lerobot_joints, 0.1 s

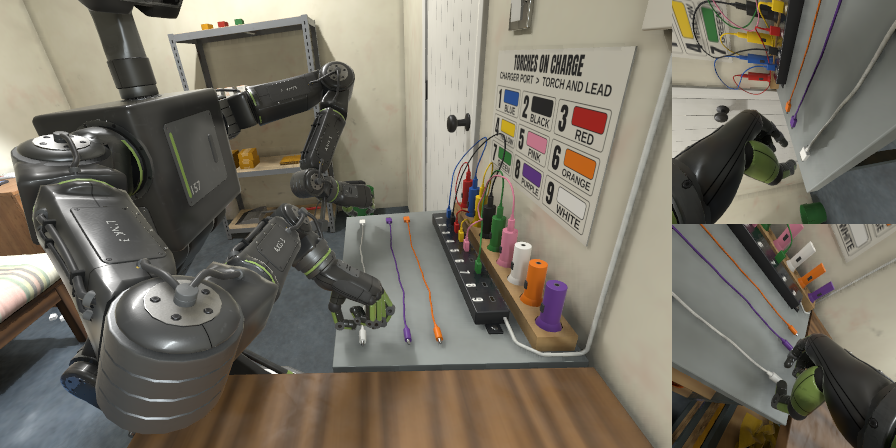R joints 72 42 -101 131 25 -95 86, 394 -154 819, 4 -25 -97, 100 5 3, 11, tips 17 28 106, 17 65 108, 6 43 74, -10 40 66, -22 39 60. L joints 101 28 -142 134 39 -105 107, 369 279 844, 2 69 -73, -99 -7 -9, 12, tips 15 -28 124, 15 -66 125, 6 -43 74, -10 -41 66, -21 -39 60. Torso joints 383. Base. Camera 446 -584 1241, -16 88 -44, 99 12 -11
{"right_j1.pos": 71.7, "right_j2.pos": 41.7, "right_j3.pos": -101.3, "right_j4.pos": 131.0, "right_j5.pos": 25.2, "right_j6.pos": -95.0, "right_j7.pos": 86.4, "right_grip.pos": 11, "right_thumb_x.pos": 17.3, "right_thumb_y.pos": 28.5, "right_thumb_z.pos": 106.2, "right_index_x.pos": 17.4, "right_index_y.pos": 65.5, "right_index_z.pos": 108.0, "right_middle_x.pos": 5.8, "right_middle_y.pos": 43.3, "right_middle_z.pos": 74.0, "right_ring_x.pos": -10.1, "right_ring_y.pos": 40.3, "right_ring_z.pos": 66.1, "right_little_x.pos": -21.7, "right_little_y.pos": 38.7, "right_little_z.pos": 60.0, "left_j1.pos": 101.2, "left_j2.pos": 28.4, "left_j3.pos": -142.3, "left_j4.pos": 134.0, "left_j5.pos": 39.2, "left_j6.pos": -105.2, "left_j7.pos": 107.3, "left_grip.pos": 12, "left_thumb_x.pos": 14.7, "left_thumb_y.pos": -27.7, "left_thumb_z.pos": 124.2, "left_index_x.pos": 14.9, "left_index_y.pos": -65.6, "left_index_z.pos": 125.2, "left_middle_x.pos": 6.2, "left_middle_y.pos": -43.4, "left_middle_z.pos": 74.3, "left_ring_x.pos": -10.1, "left_ring_y.pos": -40.6, "left_ring_z.pos": 66.2, "left_little_x.pos": -21.3, "left_little_y.pos": -39.2, "left_little_z.pos": 60.0, "t1.pos": 383.4, "forward.pos": 0.0, "left.pos": 0.0, "turn_left.pos": 0.0}

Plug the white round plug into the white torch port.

{"right_j1.pos": 71.5, "right_j2.pos": 41.4, "right_j3.pos": -101.5, "right_j4.pos": 131.3, "right_j5.pos": 25.0, "right_j6.pos": -95.6, "right_j7.pos": 86.2, "right_grip.pos": 12, "right_thumb_x.pos": 17.1, "right_thumb_y.pos": 28.2, "right_thumb_z.pos": 106.0, "right_index_x.pos": 17.0, "right_index_y.pos": 65.5, "right_index_z.pos": 107.2, "right_middle_x.pos": 5.7, "right_middle_y.pos": 43.4, "right_middle_z.pos": 74.2, "right_ring_x.pos": -10.1, "right_ring_y.pos": 40.3, "right_ring_z.pos": 66.1, "right_little_x.pos": -21.4, "right_little_y.pos": 38.8, "right_little_z.pos": 60.3, "left_j1.pos": 100.1, "left_j2.pos": 28.2, "left_j3.pos": -144.2, "left_j4.pos": 133.2, "left_j5.pos": 37.2, "left_j6.pos": -104.3, "left_j7.pos": 106.3, "left_grip.pos": 12, "left_thumb_x.pos": 14.7, "left_thumb_y.pos": -27.9, "left_thumb_z.pos": 124.2, "left_index_x.pos": 14.7, "left_index_y.pos": -65.1, "left_index_z.pos": 125.1, "left_middle_x.pos": 6.1, "left_middle_y.pos": -43.5, "left_middle_z.pos": 74.6, "left_ring_x.pos": -10.3, "left_ring_y.pos": -40.3, "left_ring_z.pos": 65.9, "left_little_x.pos": -21.0, "left_little_y.pos": -39.3, "left_little_z.pos": 60.0, "t1.pos": 383.4, "forward.pos": 0.0, "left.pos": 0.0, "turn_left.pos": 0.0}
